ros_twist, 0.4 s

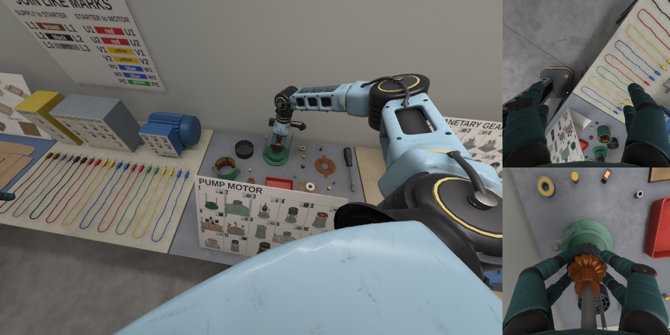R 523 -363 97, -1 0 -100, -76 65 1, 36, tips 19 -25 130, 19 27 131, -19 29 131, -19 -27 131. L 399 383 354, 0 0 -100, 100 0 0, 112, tips 19 66 131, 19 -66 131, -19 -66 131, -19 66 131. Base. Head -26 57. Camera 117 -30 687, 48 -23 -84, -43 -90 0

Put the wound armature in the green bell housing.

right_twist: {linear: {x: -0.001, y: 0.002, z: -0.008}, angular: {x: 0.00, y: 0.00, z: 0.00}}
right_gripper: {position: 0.029}
right_thumb: {thumb_x: 0.003, thumb_y: -0.084, thumb_z: 0.038}
right_index: {index_x: -0.005, index_y: 0.125, index_z: 0.080}
right_middle: {middle_x: -0.005, middle_y: 0.130, middle_z: 0.080}
right_ring: {ring_x: -0.005, ring_y: -0.125, ring_z: 0.077}
left_twist: {linear: {x: 0.000, y: 0.001, z: 0.000}, angular: {x: 0.00, y: 0.00, z: 0.00}}
left_gripper: {position: 0.112}
left_thumb: {thumb_x: 0.000, thumb_y: 0.000, thumb_z: 0.000}
left_index: {index_x: 0.000, index_y: 0.000, index_z: 0.000}
left_middle: {middle_x: 0.000, middle_y: 0.000, middle_z: 0.000}
left_ring: {ring_x: 0.000, ring_y: 0.000, ring_z: 0.000}
cmd_vel: {linear: {x: 0.000, y: 0.000}, angular: {z: 0.000}}
head: {pan: 0.00, tilt: 0.00}
